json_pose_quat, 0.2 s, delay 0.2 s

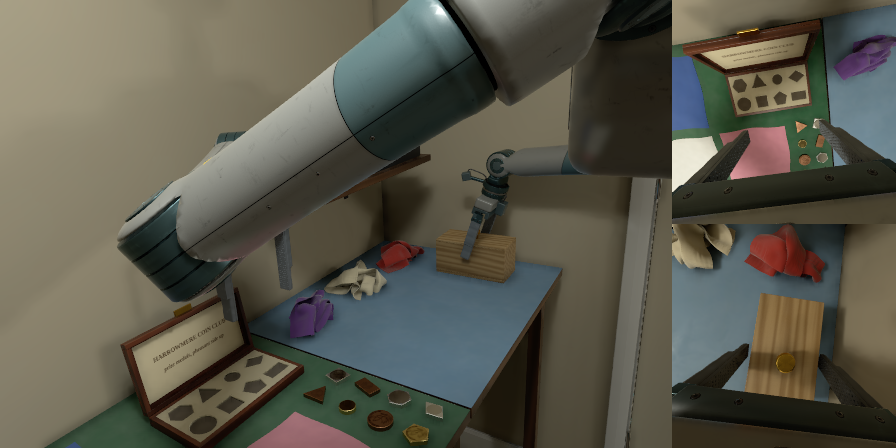R 511 -629 77, 30 0 -95, 2 -100 1, 128. L 614 122 217, 0 0 -100, 0 -100 0, 128. Base. Camera 8 659 589, 59 -75 -30, -80 -60 -8
{"right": {"position": [0.511, -0.629, 0.077], "rotation": [0.003, 0.988, 0.008, 0.152], "gripper": 0.128}, "left": {"position": [0.614, 0.122, 0.217], "rotation": [0.001, -1.000, 0.000, 0.001], "gripper": 0.128}, "base": [0.000, 0.000, 0.000]}

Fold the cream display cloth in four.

{"right": {"position": [0.508, -0.629, 0.103]}}
